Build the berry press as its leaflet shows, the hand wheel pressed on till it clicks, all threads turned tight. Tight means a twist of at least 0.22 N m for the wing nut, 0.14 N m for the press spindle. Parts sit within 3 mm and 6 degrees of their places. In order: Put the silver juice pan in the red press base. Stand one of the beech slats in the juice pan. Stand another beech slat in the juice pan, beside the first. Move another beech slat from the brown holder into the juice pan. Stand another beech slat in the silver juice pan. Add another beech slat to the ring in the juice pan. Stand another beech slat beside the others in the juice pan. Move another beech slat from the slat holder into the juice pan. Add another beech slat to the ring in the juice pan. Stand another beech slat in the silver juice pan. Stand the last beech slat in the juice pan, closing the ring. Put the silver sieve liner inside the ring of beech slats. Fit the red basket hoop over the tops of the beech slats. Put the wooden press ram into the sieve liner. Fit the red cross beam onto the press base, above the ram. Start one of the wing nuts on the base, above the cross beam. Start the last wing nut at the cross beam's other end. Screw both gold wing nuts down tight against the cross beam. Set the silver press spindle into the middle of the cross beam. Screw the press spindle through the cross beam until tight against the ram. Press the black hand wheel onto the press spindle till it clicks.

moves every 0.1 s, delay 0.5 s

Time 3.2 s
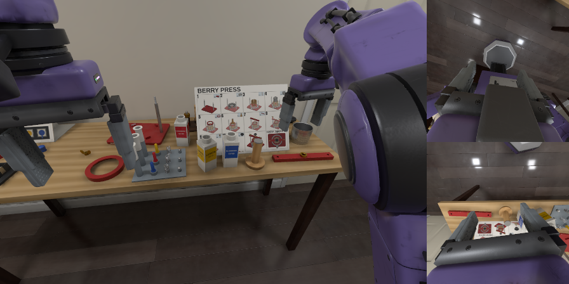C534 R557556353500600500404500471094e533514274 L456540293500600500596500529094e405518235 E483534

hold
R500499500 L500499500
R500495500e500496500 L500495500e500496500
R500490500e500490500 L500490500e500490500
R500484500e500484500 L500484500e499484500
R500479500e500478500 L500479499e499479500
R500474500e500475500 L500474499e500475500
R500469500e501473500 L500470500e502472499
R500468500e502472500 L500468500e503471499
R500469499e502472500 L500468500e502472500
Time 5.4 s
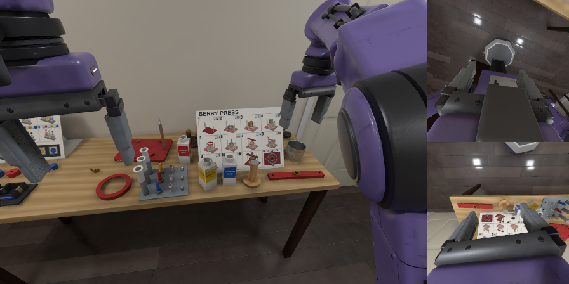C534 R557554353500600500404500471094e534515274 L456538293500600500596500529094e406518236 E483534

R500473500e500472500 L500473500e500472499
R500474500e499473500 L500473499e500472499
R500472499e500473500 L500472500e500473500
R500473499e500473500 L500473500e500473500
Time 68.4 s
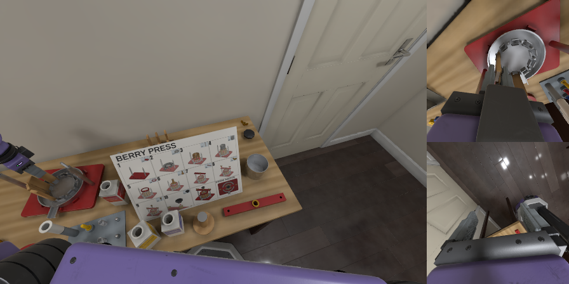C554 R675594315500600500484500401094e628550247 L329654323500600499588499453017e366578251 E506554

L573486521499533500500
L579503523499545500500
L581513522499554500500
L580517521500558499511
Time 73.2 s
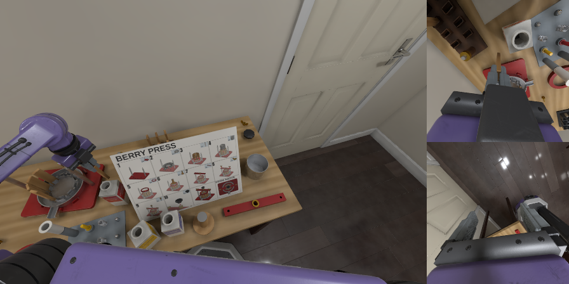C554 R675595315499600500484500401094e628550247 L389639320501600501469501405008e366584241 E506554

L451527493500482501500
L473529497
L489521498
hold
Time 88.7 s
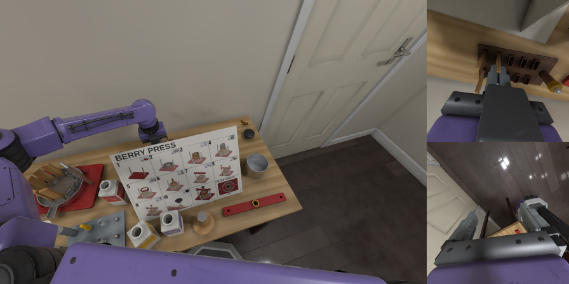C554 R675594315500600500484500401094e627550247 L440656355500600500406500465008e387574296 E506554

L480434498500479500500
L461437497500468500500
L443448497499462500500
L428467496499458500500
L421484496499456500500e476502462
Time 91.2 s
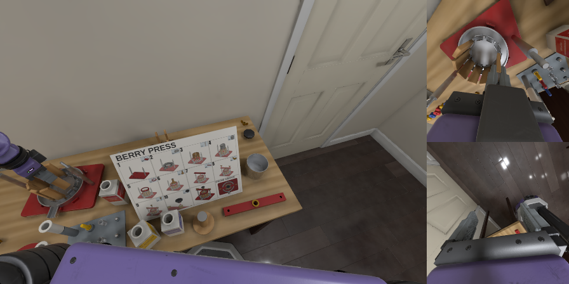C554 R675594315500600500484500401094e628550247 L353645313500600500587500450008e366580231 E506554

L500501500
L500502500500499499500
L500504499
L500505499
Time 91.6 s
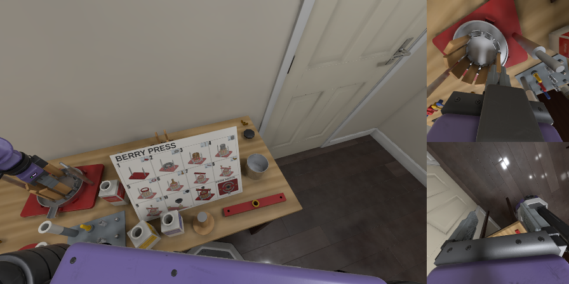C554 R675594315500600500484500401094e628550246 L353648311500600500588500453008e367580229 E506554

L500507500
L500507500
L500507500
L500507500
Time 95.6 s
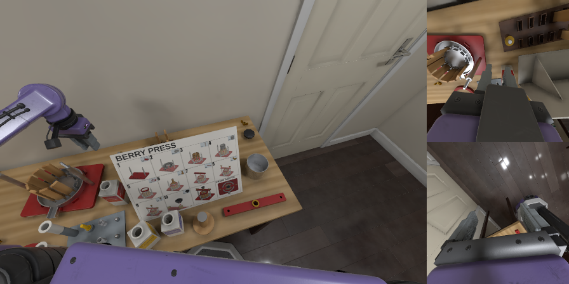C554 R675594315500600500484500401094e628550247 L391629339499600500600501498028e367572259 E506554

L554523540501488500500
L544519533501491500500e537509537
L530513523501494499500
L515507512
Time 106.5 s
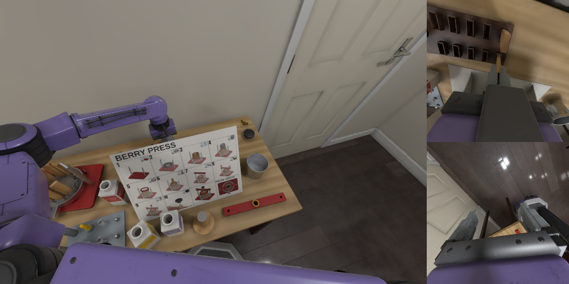C554 R675594315500600500484500401094e628550247 L449656359500600499594500535008e394576301 E506554

L417481498500504500500e469500463
L415490497500504500500e472504463
L413495496499504500500e477503466
L413498495500504501500e481503469
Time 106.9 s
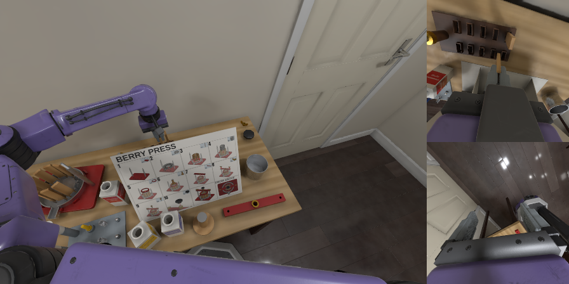C554 R675596315499600500484500401094e628551246 L440642359500600500594500534008e388573297 E506554

L414499493500505501500
L414499491500505501500
L415499487500505500500
L416499481500504500500
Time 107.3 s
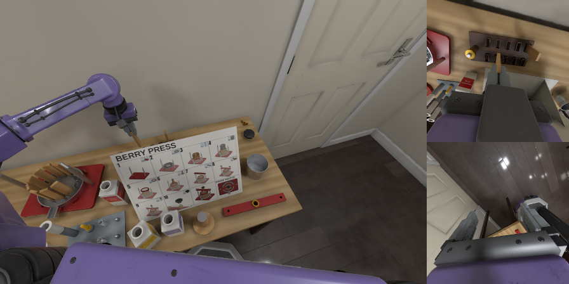C554 R675594315500600500484500401094e628550246 L414635358501600500595499530008e378571285 E506554

L421499471500504501500
L428498460500504501500
L448499443500504501500
L469503430500504500500
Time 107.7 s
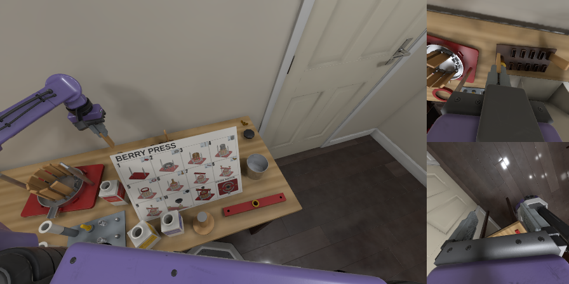C554 R675594315500600500484500401094e628550247 L385634356500600500597500524008e372572275 E506554

L488516426500504500500
L498529432500504500500e497504436
L501538452
L502539474499502500500
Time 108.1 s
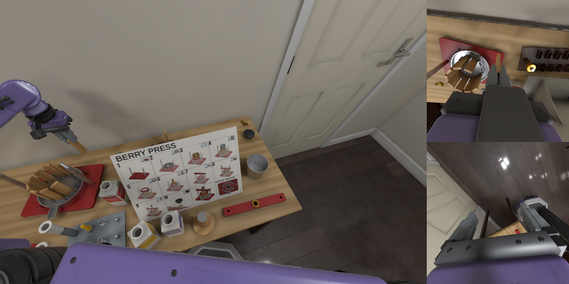C554 R675594315500600500484500401094e628550246 L360634346500600500598500520008e368572265 E506554

L501528491
hold
hold
hold
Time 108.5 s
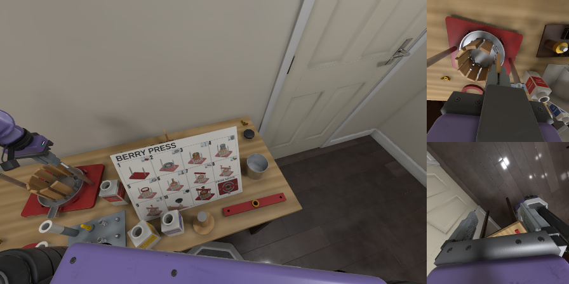C554 R675594315500600500484500401094e628550247 L354639323500600501599500515008e365575243 E506554

L500500499
hold
L500501500
L501502500
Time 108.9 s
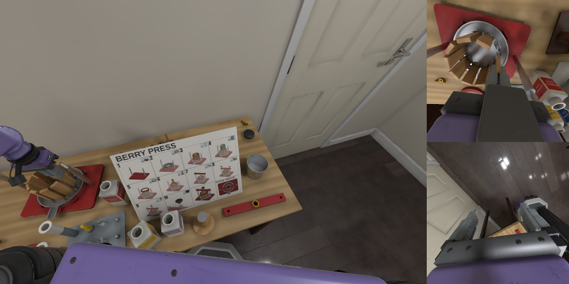C554 R675595315500600500484500401094e628550246 L355648319500600500599500514008e365574238 E506554

L502504499500501499500
L501505499
L501506500
L500507500
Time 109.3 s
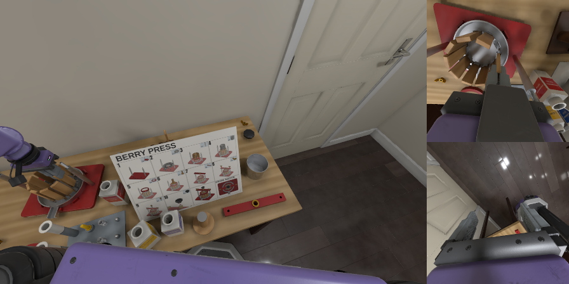C554 R675595315500600500484500401094e628550247 L354648319500600500599500514008e365574238 E506554

L500508500
L500508500
L500508499
L500507500
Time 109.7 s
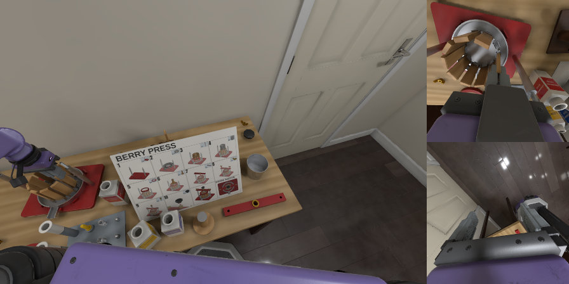C554 R675595315500600500484500401094e628550247 L355650319501600500599499513008e365574238 E506554

L500506500
hold
hold
hold
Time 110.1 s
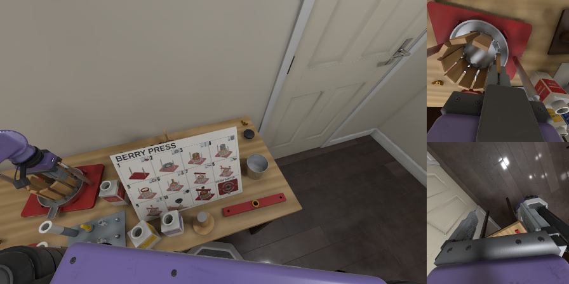C554 R675594315500600500484500401094e628550246 L355652319501600500599499513008e365575238 E506554

L500500500500500500510
L500500500500500500509
hold
hold
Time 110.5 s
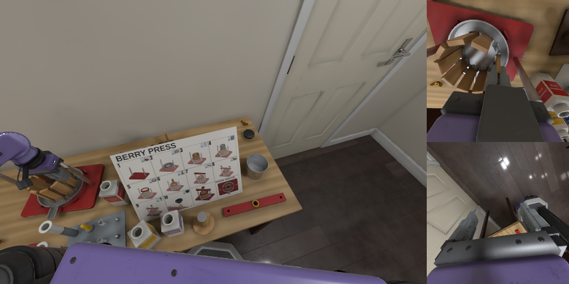C554 R675594315500600500484500401094e628550246 L355654319501600500599499513008e365575239 E506554

L500497500
L500483500
L500465500
L503444502500499500500
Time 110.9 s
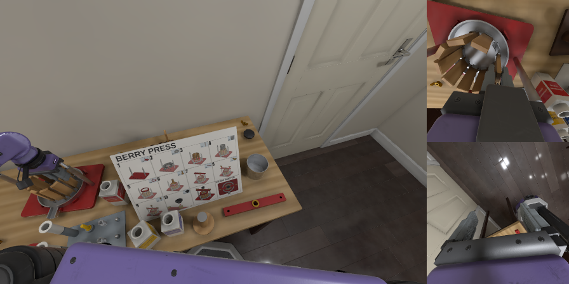C554 R675594315500600500484500401094e628550246 L355654319501600500599499513017e365575239 E506554

L506431504500498500500
L516426509500497500500
L526431516500496500500
L541451526500496500500
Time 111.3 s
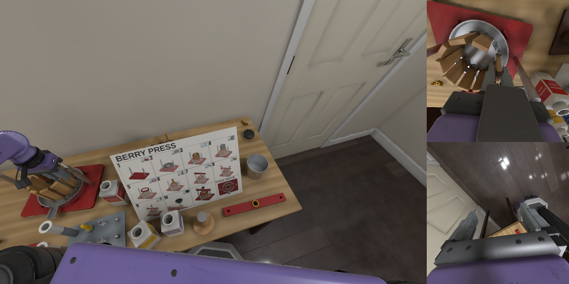C554 R675594315500600500484500401094e628550246 L355652319501600500599499513017e365575239 E506554

L554475535499496500500
L563499540499496500500
L567515542499495500511
L567523542500495500500
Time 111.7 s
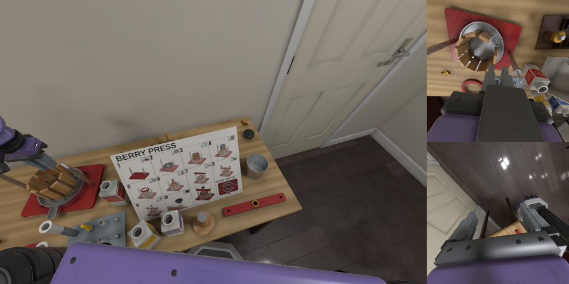C554 R675594315500600500484500401094e628550247 L358630321501600501599499515017e365574237 E506554

L566526542500495500500
L566526541501495500500
L566527541501495500500
L567527541501496500500e525506557
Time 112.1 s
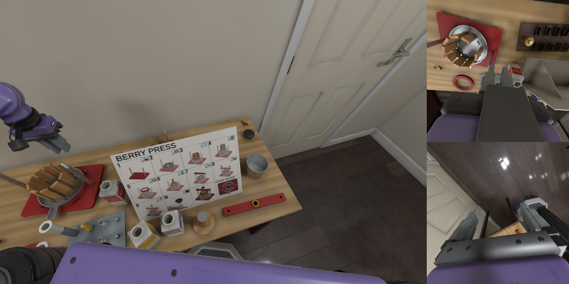C554 R675594315500600500484500401094e628550247 L375621331500600500598500520017e365572247 E506554

L567527542501496500500e530510557
L567526542501496500500
L566526542501495500500
L565526541
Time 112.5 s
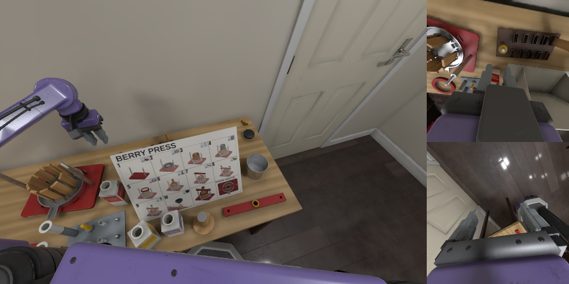C554 R675594315500600500484500401094e628550247 L397630345500600499597500526028e368572264 E506554

L562525539501496500500
L553521533501497499500
L541516526e536511527
L524510516
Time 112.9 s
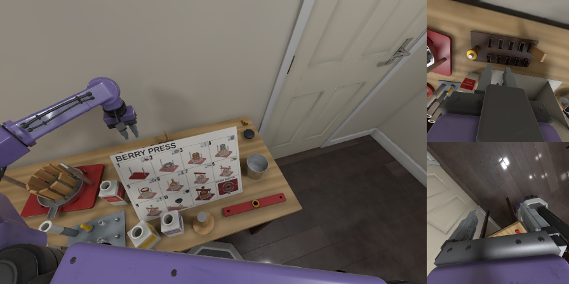C554 R675594315500600500484500401094e628550246 L419638359500600499595501531028e377574284 E506554

L511505508501499500500
hold
hold
hold
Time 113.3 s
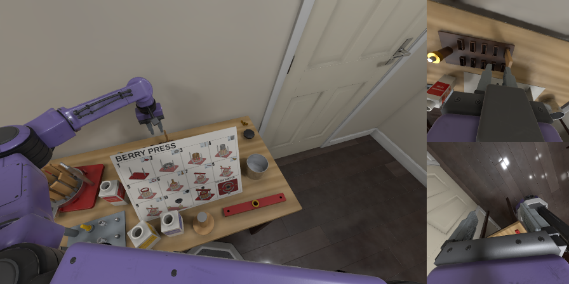C554 R675595315500600500484500401094e628550246 L438646371500600499594501535028e393577300 E506554

hold
L500511500
L500521499
L500527499
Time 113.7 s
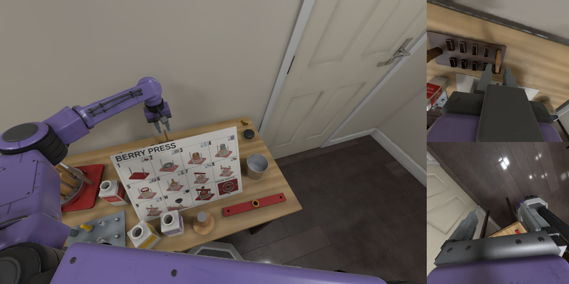C554 R675594315500600500484500401094e628550247 L443648374500600500593500536028e399579304 E506554

L500524500
L500516500
L499509499500501500472
hold
hold
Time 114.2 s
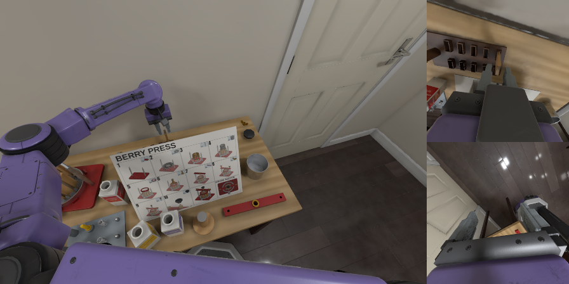C554 R675594315500600500484500401094e628550247 L443652374500600500593500536028e399580305 E506554

L500500500
L500497500
L499482500
L496464498500499500500e490488495
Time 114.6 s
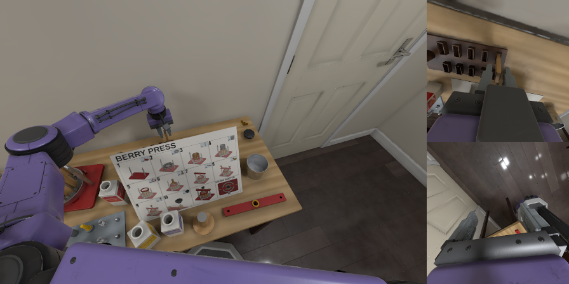C554 R675594315500600500484500401094e628550246 L443657374500600500594500535011e400582305 E506554

L484448492500497500500
L469441483500495500500
L451447475500494500500
L438457468499493500500e454483458
L430471463499492500500e454490450
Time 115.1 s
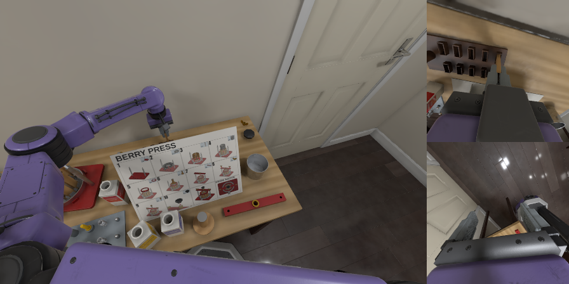C554 R675594315500600500484500401094e628550246 L443656374500600500594500535008e400582305 E506554

L426480461499491500500e457496446
L425487460499491500500
L424492460499490500500
L424496460499490500500
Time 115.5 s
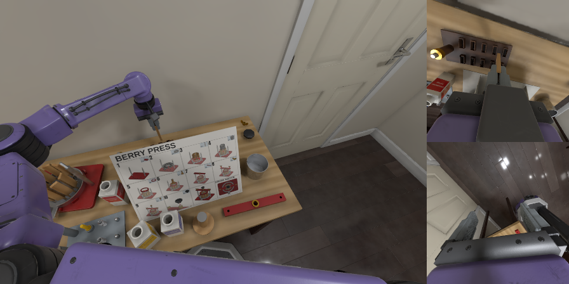C554 R675594315499600500484500401094e627550247 L435638370500600501592500539008e390574299 E506554

L423499459499490500500
L423502460499491500500
L424505460499491500500
L425511460499491501500
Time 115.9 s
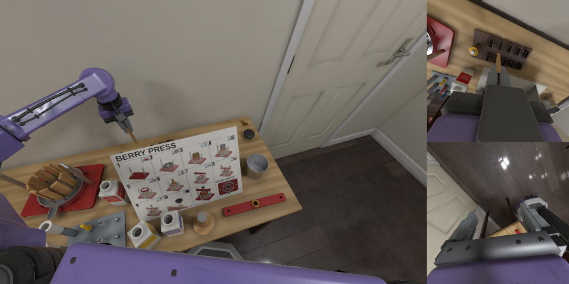C554 R675594315500600500484500401094e628550247 L412630358500600501588499547008e376572281 E506554

L427516461500491501500
L432528464500492501500
L440538469500493500500e497500476
L458543479500494500500
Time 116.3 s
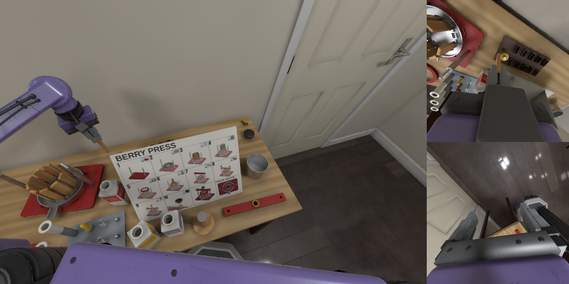C554 R675594315499600500484500401094e628550247 L386629345501600501582499557008e367572263 E506554

L476540488
L491527495500498501500
L498514499
hold
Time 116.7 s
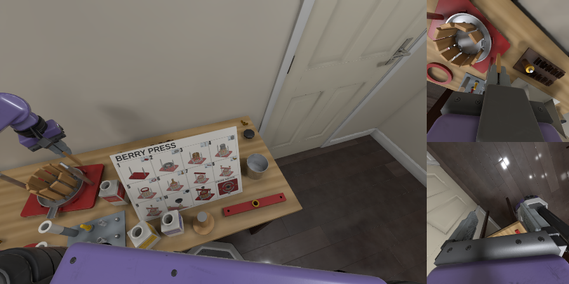C554 R675594315500600500484500401094e628550247 L362634332500600500576500565008e365573248 E506554

hold
hold
hold
L501500500
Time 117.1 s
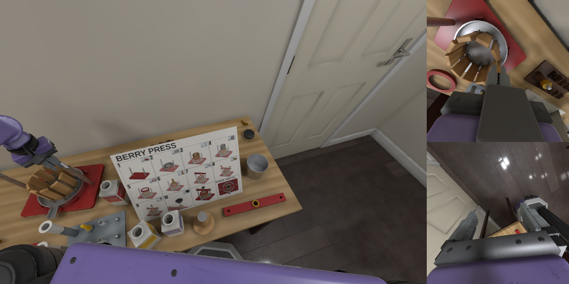C554 R675594315500600500484500401094e628550246 L351647326501600500573500569008e365573246 E506554

L502502500
L502504499
L501506499
L500507500
L500507500
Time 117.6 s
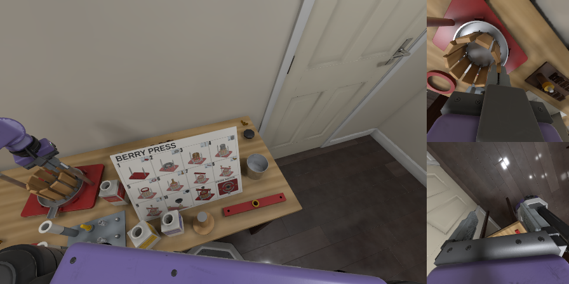C554 R675594315500600500484500401094e628550247 L351648326500600500572500569008e365574246 E506554

L500507500
L500507500
L500507500
L500507500
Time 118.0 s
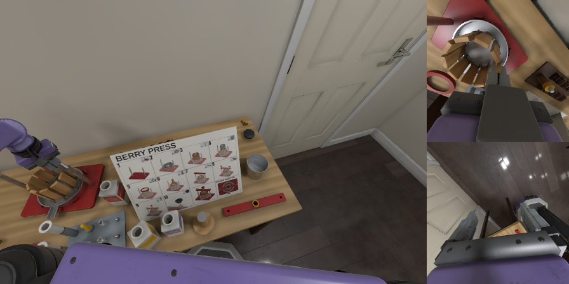C554 R675594315500600500484500401094e628550247 L351649326500600500572500569008e365574246 E506554

L500506500
hold
L500502500
hold
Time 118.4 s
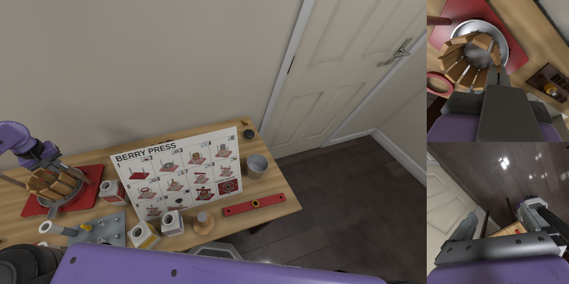C554 R675594315500600500484500401094e628550246 L352652326500600500572500569008e365574247 E506554

hold
hold
L500500500500500500510
L500500500500500500509
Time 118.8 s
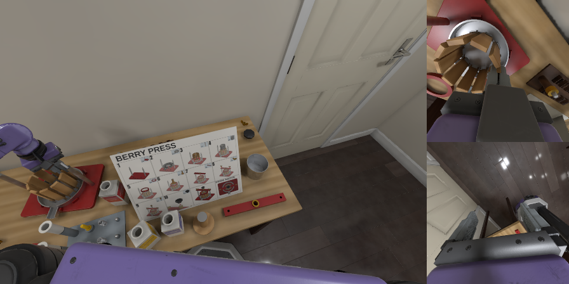C554 R675594315500600500484500401094e628550247 L352654326500600500572500569008e365574247 E506554

hold
hold
L500493500
L500477500
L502458500500501500500
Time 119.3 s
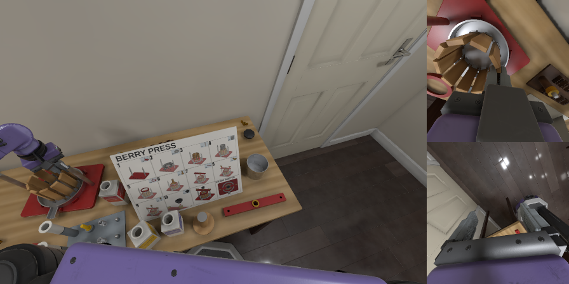C554 R675594315500600500484500401094e628550247 L352654326500600500572500569018e365574247 E506554

L507439500500504500500
L516429501500506499500
L528426502500509500500
L541431503500510500500
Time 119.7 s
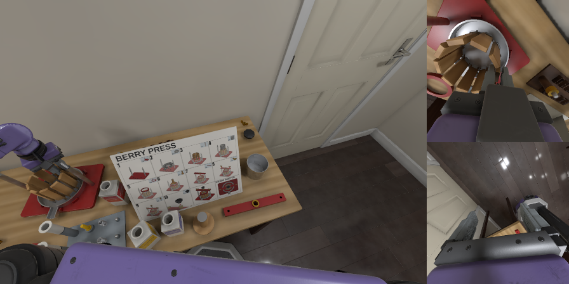C554 R675594315500600500484500401094e628550246 L352653326500600500572500569017e365574247 E506554

L554441503499512500500
L565453504499512500500
L574465505499512500500
L579476505499512500500
